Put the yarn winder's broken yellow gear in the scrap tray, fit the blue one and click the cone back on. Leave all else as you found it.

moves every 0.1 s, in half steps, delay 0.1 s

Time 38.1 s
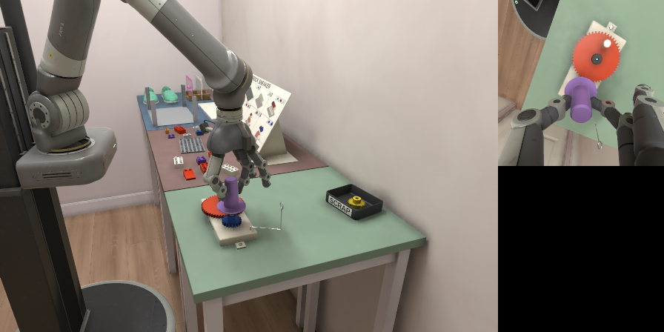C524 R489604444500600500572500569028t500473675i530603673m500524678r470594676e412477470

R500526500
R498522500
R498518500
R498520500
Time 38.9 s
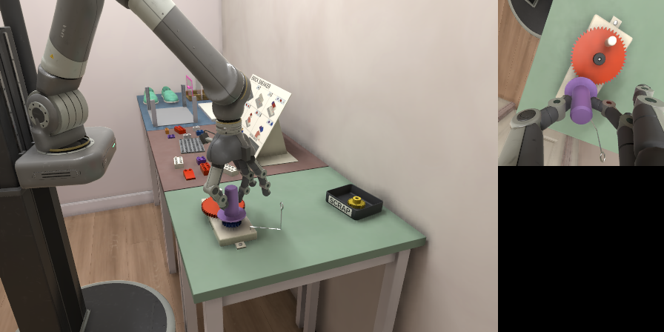C524 R489609444501600500572499569027t500474674i530603673m500525677r470594676e416479469

R500520500
R500510500
R500504500
R500498500
hold
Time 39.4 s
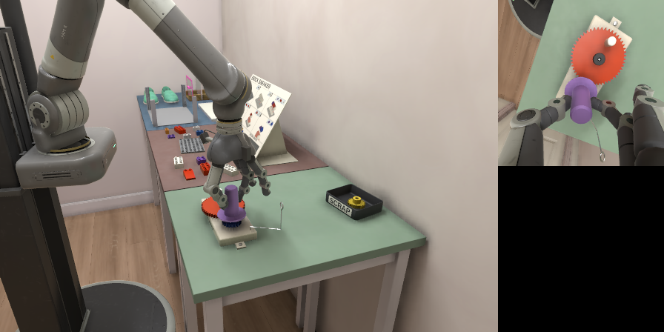C524 R489609444501600500572500569027t500474675i530603673m500524677r470594676e415479469

hold
R500498500t500523492i500504498m500466485
Rt500508498i500501499m500487497
Rt500499500i500499500m500501500
R500502500t500498500i500499501m500502500
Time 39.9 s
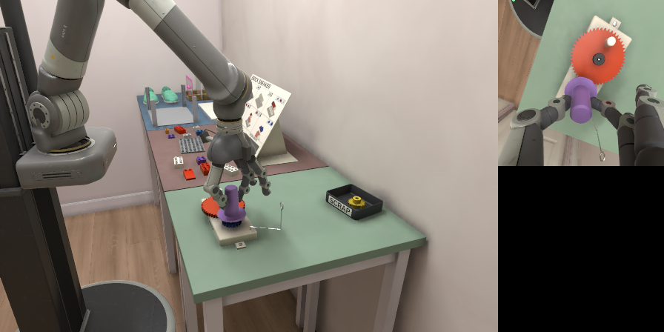C524 R489609444500600500572500569028t500473675i530604673m500524677r470594676e415479469

Rt500497499m500503499
R500500500t500496500m500503500
R500492500t500487500i500510493m500513500r500514493
R500480500t500482501i500511492m500518501r500520489
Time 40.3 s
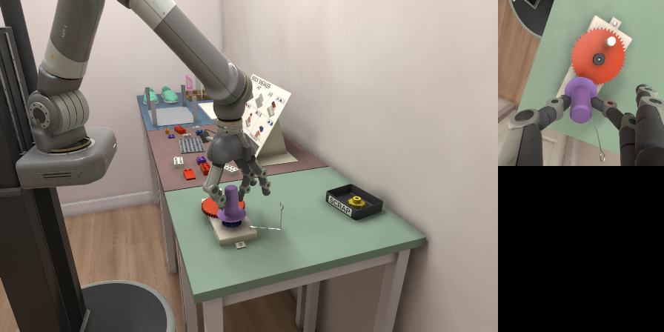C524 R489609444500600500572500569035t500470675i530604673m500528677r470594676e415479469

R500462500t500485501i500516488r500517490
R498446500i500512491r500515489
R500434500t500496500i500510492m500503500r500512491
R500430500i500506495
